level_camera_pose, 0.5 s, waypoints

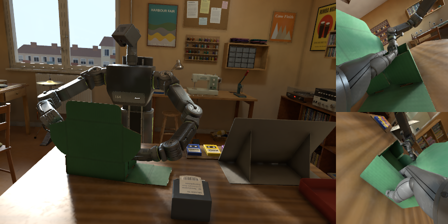R -363 463 911, 10 99 -9, 97 -11 -19, 9, tips 12 29 103, 17 50 104, 3 51 104, -10 52 101, -23 52 92. L -137 464 890, -56 80 21, 83 53 16, 39, tips 57 -74 72, 29 -122 80, 5 -131 84, -20 -124 78, -42 -106 66. Base. Camera 494, 1 25 97, 100 -6 0
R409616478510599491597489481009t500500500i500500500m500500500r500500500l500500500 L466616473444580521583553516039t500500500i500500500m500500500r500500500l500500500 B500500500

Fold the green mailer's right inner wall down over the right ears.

R409617477503600494598496479000t503522491i500492498m500494498r500498499l500499500 L466618473445580522583553517044t503505503i500499499m500499498l499500498
